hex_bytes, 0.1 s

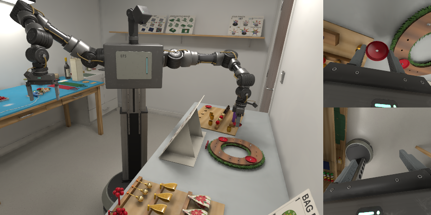R -572 330 974, 0 100 0, -99 0 -16, 110. L 510 542 1207, -1 100 0, -34 0 -94, 55. Base. Camera 645, 1 35 94, 100 -3 0

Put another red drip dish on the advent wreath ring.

8008008008008008000008B88F48008007FD846962800800800
